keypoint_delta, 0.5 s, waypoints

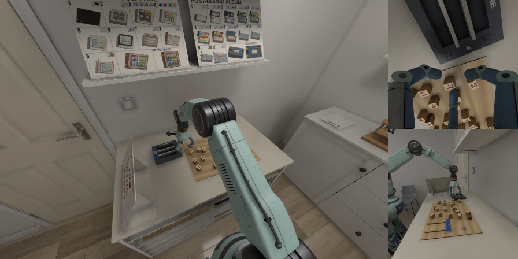R -70 653 581, -1 100 0, 51 0 86, 47, tips 0 -32 133, 27 16 133, -27 16 133. Base. Camera 722, 0 65 76, 100 0 0

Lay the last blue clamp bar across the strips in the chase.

R646500521524500496477500504t500500500i500500500m500500500 B500500500
